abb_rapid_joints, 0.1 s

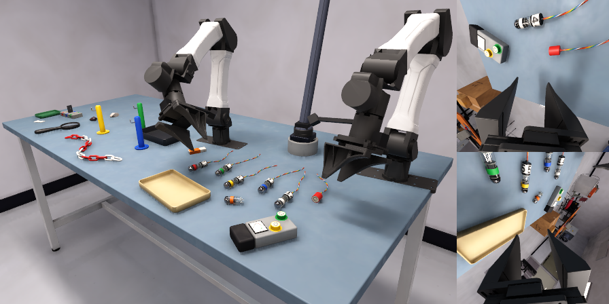R joints 5 -14 131 21 52 19, 352 -159 923, 47 65 -60, -19 73 65, 54. L joints 12 -22 133 44 90 79, 313 203 892, 41 -8 -91, -83 37 -41, 54. Camera 987 403 1229, -75 -54 -37, -57 82 -5
T_ROB_R: MoveAbsJ [4.8,-13.6,131.4,21.2,52.3,19.3], vmax, fine, tool0;
T_ROB_R: g_MoveTo 54.0;
T_ROB_L: MoveAbsJ [11.9,-21.8,133.1,43.7,90.2,79.1], vmax, fine, tool0;
T_ROB_L: g_MoveTo 54.0;

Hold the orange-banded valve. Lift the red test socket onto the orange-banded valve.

T_ROB_R: MoveAbsJ [9.8,-1.8,121.4,26.2,52.8,30.8], vmax, fine, tool0;
T_ROB_R: g_MoveTo 51.9;
T_ROB_L: MoveAbsJ [18.3,-23.3,133.1,46.0,94.5,71.6], vmax, fine, tool0;
T_ROB_L: g_MoveTo 51.9;
